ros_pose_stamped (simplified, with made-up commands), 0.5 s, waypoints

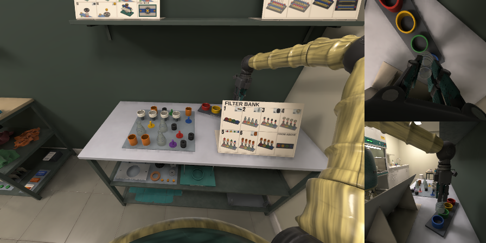R 835 -574 171, 0 1 -100, 0 -100 -1, 24. Base. Head -13 40. Camera 133 -20 644, 75 -17 -64, -22 -98 0
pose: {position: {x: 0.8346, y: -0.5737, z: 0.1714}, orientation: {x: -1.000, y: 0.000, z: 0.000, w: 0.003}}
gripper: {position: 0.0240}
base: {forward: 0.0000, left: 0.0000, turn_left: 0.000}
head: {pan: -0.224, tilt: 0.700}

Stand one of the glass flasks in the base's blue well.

pose: {position: {x: 0.8195, y: -0.6024, z: 0.1527}, orientation: {x: -1.000, y: 0.000, z: 0.000, w: 0.001}}
gripper: {position: 0.0175}
